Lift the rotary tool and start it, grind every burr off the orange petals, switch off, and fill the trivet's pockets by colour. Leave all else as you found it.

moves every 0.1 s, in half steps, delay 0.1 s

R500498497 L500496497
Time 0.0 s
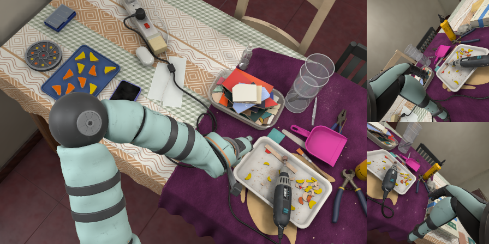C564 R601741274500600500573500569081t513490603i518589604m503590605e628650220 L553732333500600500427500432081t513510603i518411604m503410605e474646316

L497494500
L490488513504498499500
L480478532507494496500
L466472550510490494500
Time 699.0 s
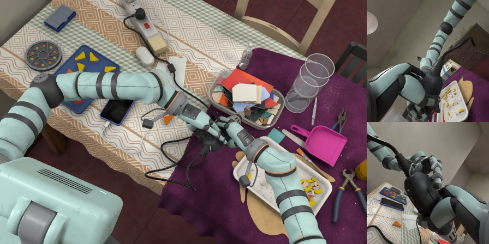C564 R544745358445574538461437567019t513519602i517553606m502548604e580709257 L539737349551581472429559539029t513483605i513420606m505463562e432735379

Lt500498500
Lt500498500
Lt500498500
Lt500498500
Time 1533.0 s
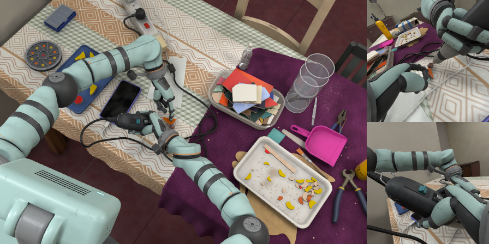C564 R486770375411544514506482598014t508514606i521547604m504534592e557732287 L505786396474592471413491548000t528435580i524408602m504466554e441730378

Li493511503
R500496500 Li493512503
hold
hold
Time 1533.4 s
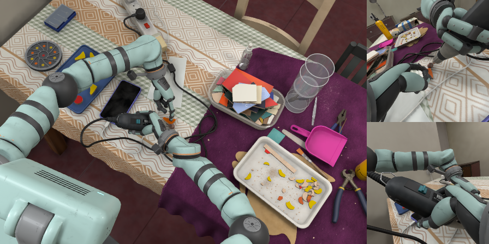C564 R486770376411544514506482598014t508514606i521547604m504534592e557732287 L505786396474592471413491548000t528435580i524408601m504466554e441730378

Li493512504
hold
hold
Li493511503
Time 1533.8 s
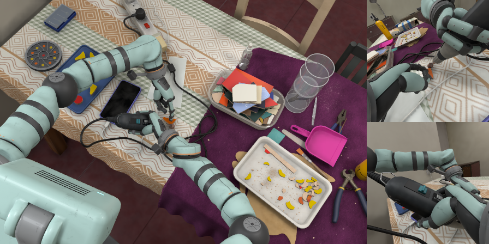C564 R486770376411544514506482598014t508514606i521547604m504534592e557732287 L505786396474592471413491548000t528435580i524408602m504466554e441730378

hold
hold
hold
R501496502
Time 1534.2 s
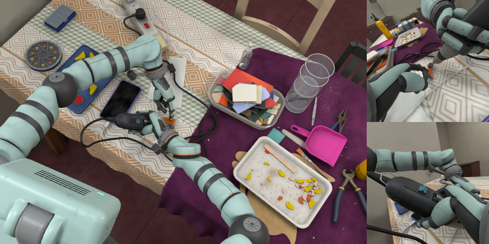C564 R486770376411544514506482598014t508514606i521547604m504534592e557732287 L505786396474592471413491548000t528435580i524408602m504466554e441730378

hold
Li494511503
hold
hold
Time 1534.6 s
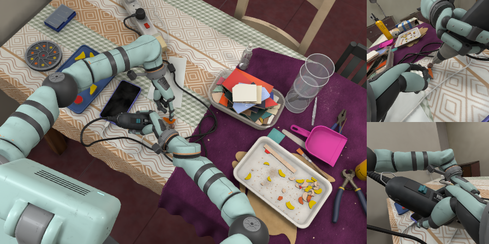C564 R486770376411544514506482598014t508514606i521547604m504534592e557731287 L505786396474592471413491548000t528435580i524408602m504466554e441730378

hold
Li494510503
hold
hold
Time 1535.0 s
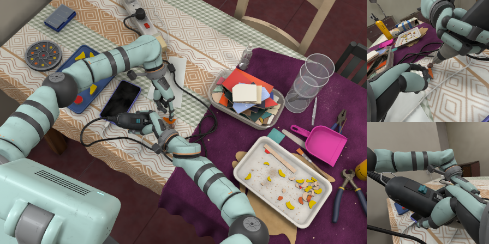C564 R486770376411544514506482598014t508514606i521547604m504534592e557731287 L505786396474592471413491548000t528435580i524408602m504466554e441730378

hold
hold
hold
R503496500
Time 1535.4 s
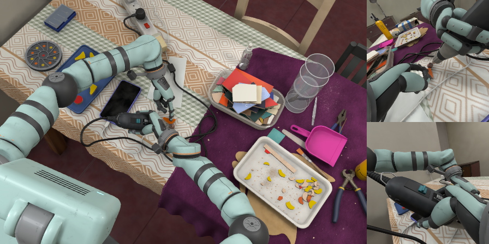C564 R486770376411544514506482598014t508514606i521547604m504534592e557731287 L505786396474592471413491548000t528435580i524408602m504466554e441730378

R503496500500500500500
hold
R500496500
hold
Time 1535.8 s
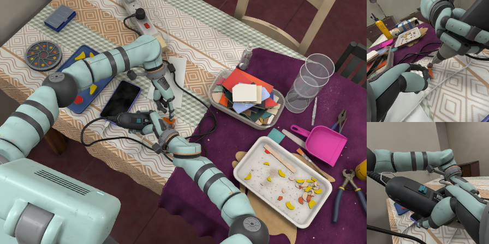C564 R487770376411544514507482598014t508514606i521547604m504534592e557732287 L505786396474592471413491548000t528435580i524408602m504466554e441730378

hold
hold
hold
R503496500
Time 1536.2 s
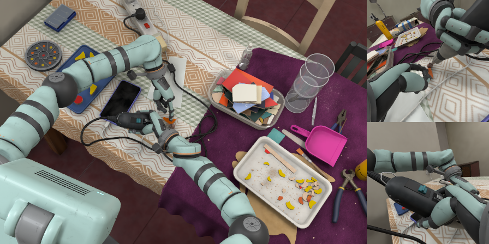C564 R487770376411544514507482598014t508514606i521547604m504534592e557732287 L505786396474592471413491548000t528435580i524408602m504466554e441730378

hold
hold
hold
hold
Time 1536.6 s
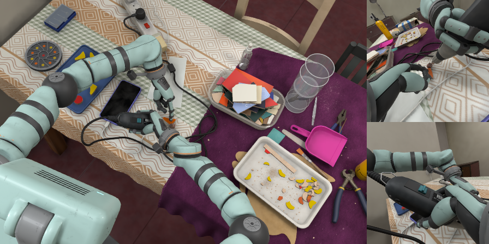C564 R487770376411544514507482598014t508514606i521547604m504534592e557731287 L505786396474592471413491548000t528435580i524408602m504466554e441730378

Li494511502
hold
hold
Li494512503
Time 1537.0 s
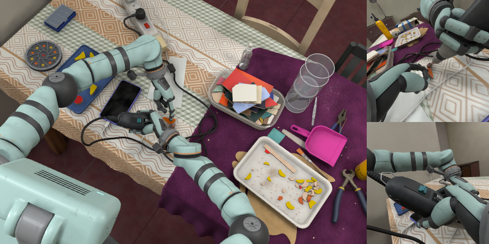C564 R487770376411544514507482598014t508514606i521547604m504534592e557731287 L505786396474592471413491548000t528435580i524408601m504466554e441730378

R500496500
hold
hold
hold
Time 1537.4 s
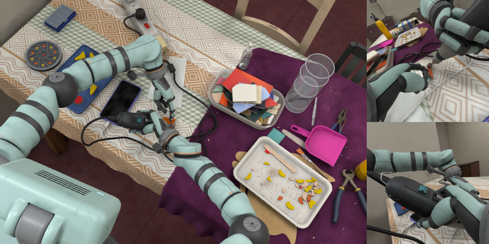C564 R487770376411544514507482598014t508514606i521547604m504534592e557731287 L505786396474592471413490548000t528435580i524408601m504466554e441730378

hold
Li494512504
hold
hold
